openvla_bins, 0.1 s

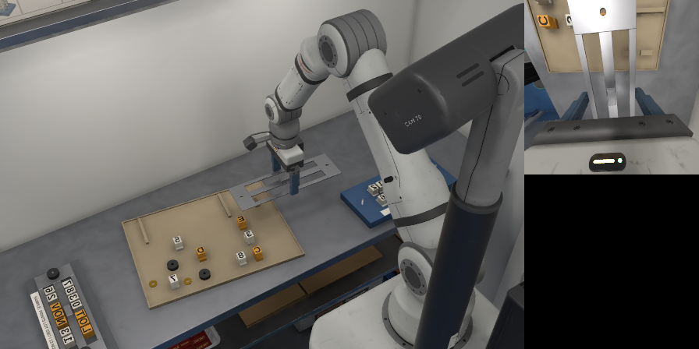R 58 10 1528, 4 73 68, -43 -60 67, 86. Base. Camera 1159, -4 -73 -68

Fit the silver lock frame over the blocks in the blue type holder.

145 126 129 128 127 128 176 128 128 128
